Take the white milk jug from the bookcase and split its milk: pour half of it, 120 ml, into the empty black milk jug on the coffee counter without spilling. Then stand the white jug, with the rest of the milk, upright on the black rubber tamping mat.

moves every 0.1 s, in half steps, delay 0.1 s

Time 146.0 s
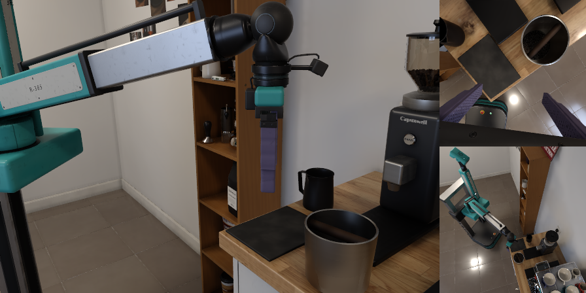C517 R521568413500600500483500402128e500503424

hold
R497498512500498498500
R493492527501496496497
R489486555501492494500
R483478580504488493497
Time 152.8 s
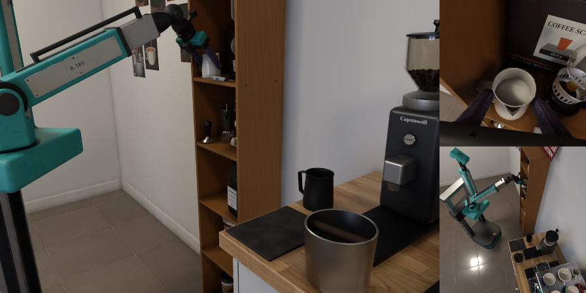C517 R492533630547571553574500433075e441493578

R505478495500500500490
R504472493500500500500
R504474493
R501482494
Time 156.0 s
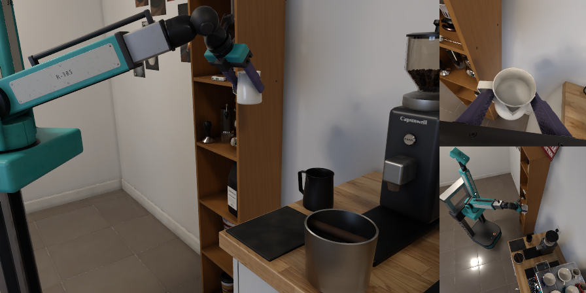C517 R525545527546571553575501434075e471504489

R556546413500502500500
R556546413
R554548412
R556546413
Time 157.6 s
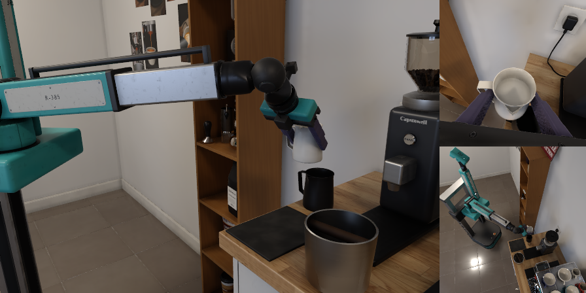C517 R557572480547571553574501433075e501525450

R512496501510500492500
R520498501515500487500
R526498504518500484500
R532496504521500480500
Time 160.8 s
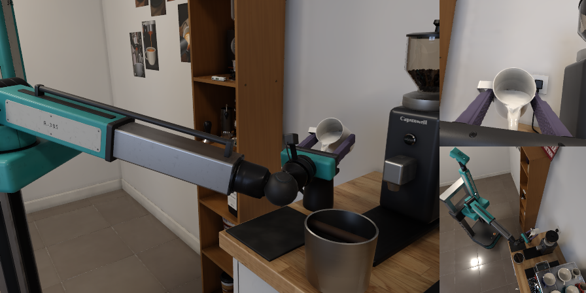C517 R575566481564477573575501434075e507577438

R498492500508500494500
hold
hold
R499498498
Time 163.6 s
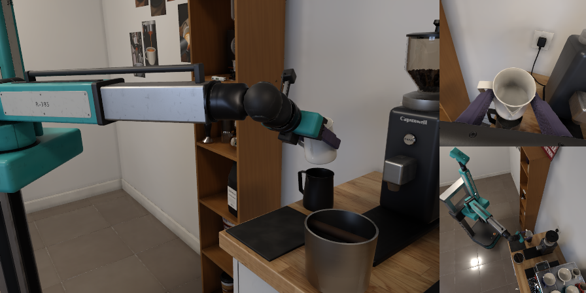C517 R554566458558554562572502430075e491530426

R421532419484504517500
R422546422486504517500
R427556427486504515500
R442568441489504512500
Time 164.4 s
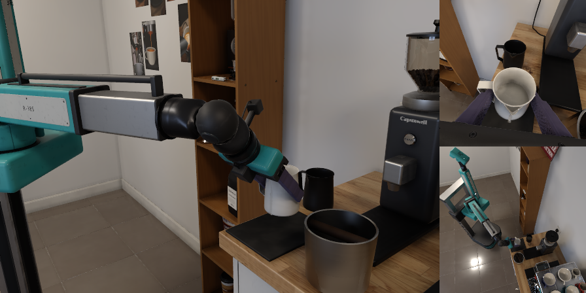C517 R532590435551570550568502427075e476542414

R500540502
R500520500
hold
hold
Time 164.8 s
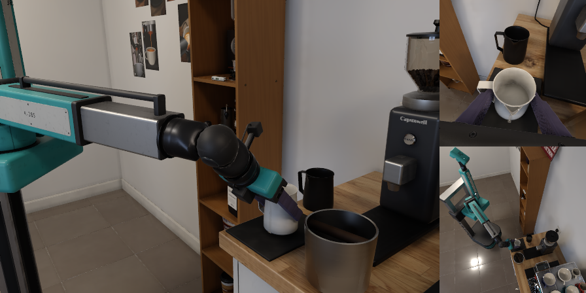C517 R533597435551571549568502427075e476547414

hold
hold
hold
R498502500
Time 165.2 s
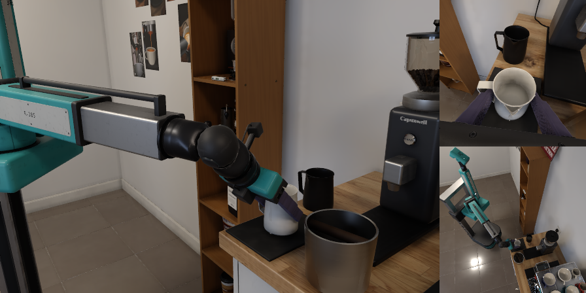C517 R533597435551571549568502427075e476547415

R498508500
R500510500
R500510500
R500498500
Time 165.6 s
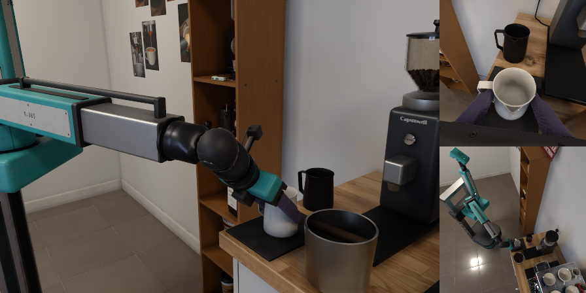C517 R532598435551571549568502427075e476548414

hold
hold
hold
hold
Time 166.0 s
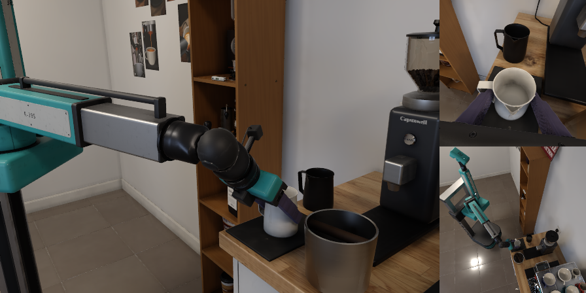C517 R532598435551571549568502427075e476548414

hold
R500500500500500500510
R500500500500500500509
hold
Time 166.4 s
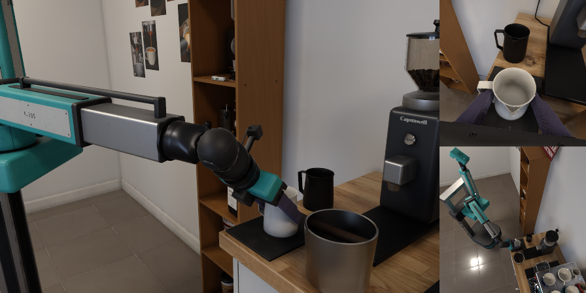C517 R532598435551571549568502427075e476548414

hold
hold
hold
hold
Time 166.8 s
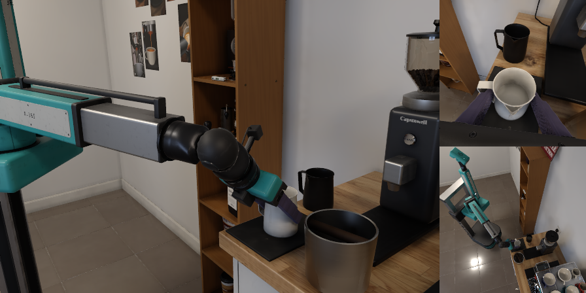C517 R532598435551571549568502427084e476548414

hold
hold
hold
R500498500
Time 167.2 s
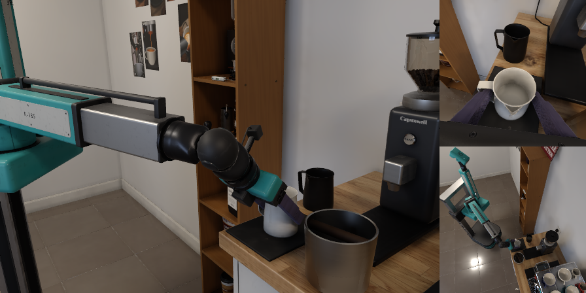C517 R532599435551571549568502427084e476548414

R495492495
R488484489
R480472481
R471460475
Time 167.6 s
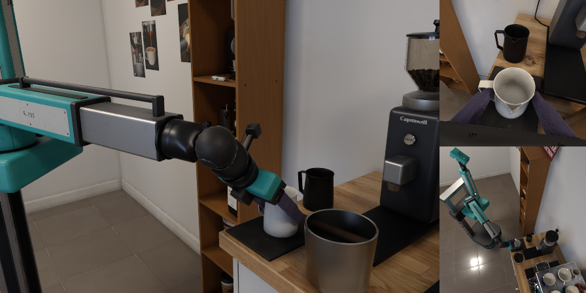C517 R531596434551571549568502427084e474545413

R463450466
R458442459
R458442461
R463448464
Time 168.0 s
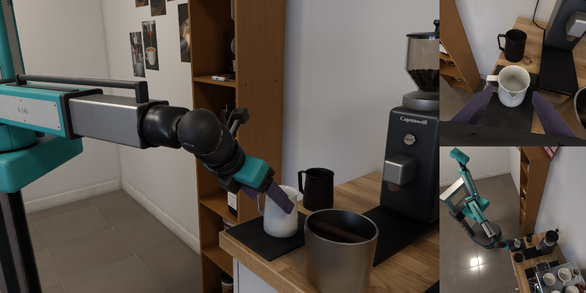C517 R523585426551571549568502427084e467535406

R473464475
R483476484
R491490494
R499496498
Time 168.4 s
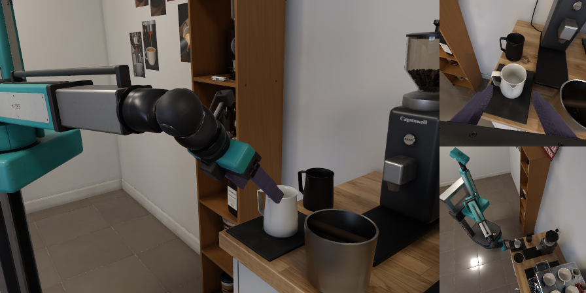C517 R518578421551571549568502427084e463530403

hold
hold
hold
hold
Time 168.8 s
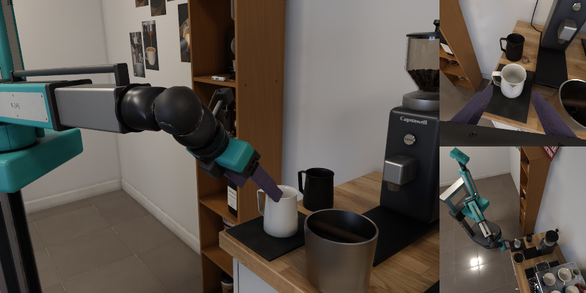C517 R518578421551571549568502427084e463530403

hold
hold
hold
hold
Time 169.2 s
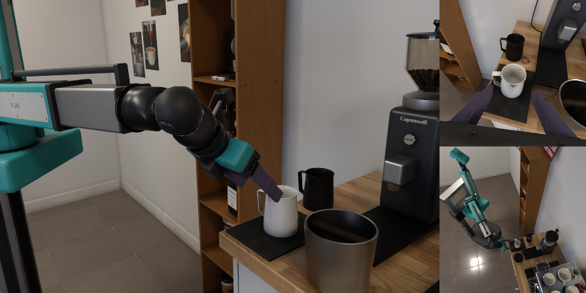C517 R518578421551571549568502427084e463530403

hold
hold
hold
hold
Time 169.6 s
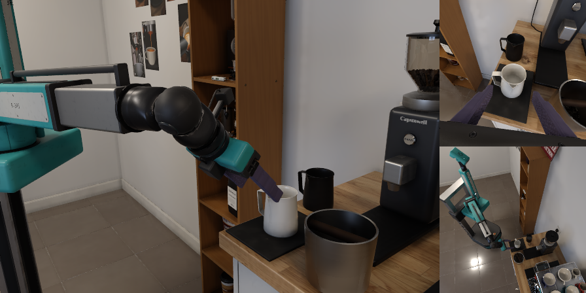C517 R518578421551571549568502427084e463530403

hold
hold
hold
hold
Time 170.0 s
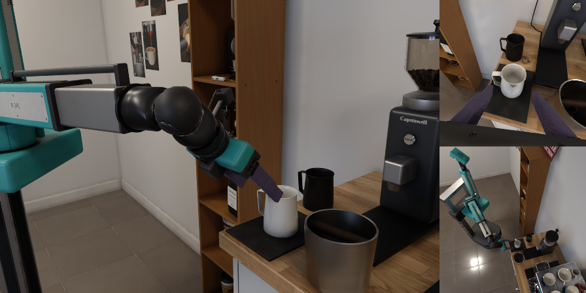C517 R518578421551571549568502427084e463530403

done
